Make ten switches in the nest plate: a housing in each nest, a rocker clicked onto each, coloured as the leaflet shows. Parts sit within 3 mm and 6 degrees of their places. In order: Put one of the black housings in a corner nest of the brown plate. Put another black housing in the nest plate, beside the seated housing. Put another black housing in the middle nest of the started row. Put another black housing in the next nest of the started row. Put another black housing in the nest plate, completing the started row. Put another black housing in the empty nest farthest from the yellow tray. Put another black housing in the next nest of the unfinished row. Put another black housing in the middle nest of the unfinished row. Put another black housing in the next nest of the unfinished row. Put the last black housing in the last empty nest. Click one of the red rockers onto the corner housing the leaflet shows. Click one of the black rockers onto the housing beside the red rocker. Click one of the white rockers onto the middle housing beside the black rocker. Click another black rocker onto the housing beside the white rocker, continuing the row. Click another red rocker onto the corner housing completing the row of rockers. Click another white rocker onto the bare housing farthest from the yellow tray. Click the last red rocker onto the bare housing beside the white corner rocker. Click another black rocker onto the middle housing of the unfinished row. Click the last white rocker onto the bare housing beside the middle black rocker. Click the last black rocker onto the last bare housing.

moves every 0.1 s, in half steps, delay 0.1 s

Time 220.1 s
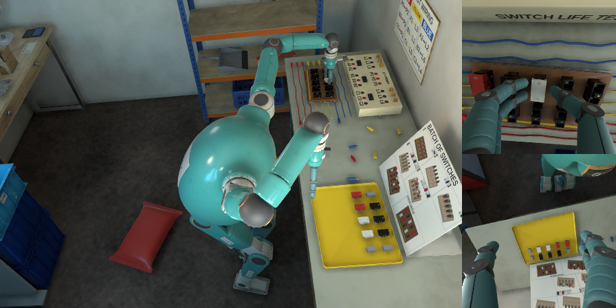C547 R538756454501600500518500598126t500425646i512574647m488574647e492723401 L591827667501600505495505400034t500526645i512475646m488475647e519759645

L502456474498488501500t500501500
L504470446500476500500e492504502
L505486414500464500500e492504502
L509496390499452498500e498502501
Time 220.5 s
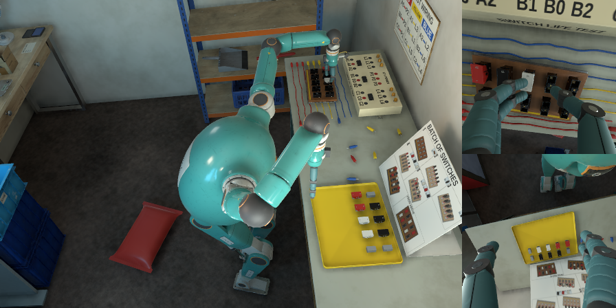C547 R538757454500600500518500598126t500425646i512574647m488574647e492723401 L592819659500600505508505400036t500527645i512474646m488474647e518758645

L508500375499446498500
L509500369497442499500
L509500369497442499500
L509502369497442499500
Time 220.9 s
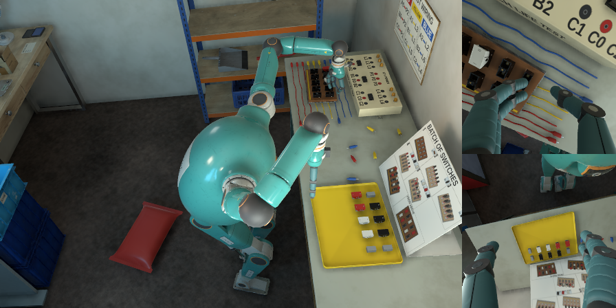C547 R538756454501600500518500598126t500425646i512574647m488574647e492723401 L593818632500600504546504411036t500527645i512474646m488474647e520758645

L509502372497442499500
L509500372497442499500
L508500370497442499500
L509500369497442499500
